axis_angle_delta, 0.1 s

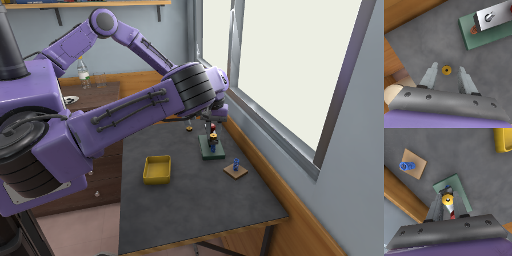R 584 -30 98, 0 0 -100, -75 66 0, 26. L 605 188 62, 18 -27 -95, -82 -57 0, 48. Base. Camera 143 -639 558, 43 75 -50, 86 -50 -2

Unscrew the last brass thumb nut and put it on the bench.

right position: 0.0 -0.1 0.0; rotation: -0.53 -0.84 0.10 0.1; gripper: 1.5
left position: 0.1 -0.1 0.5; rotation: -0.77 -0.64 -0.05 3.2
base: 0.0 0.0 0.0
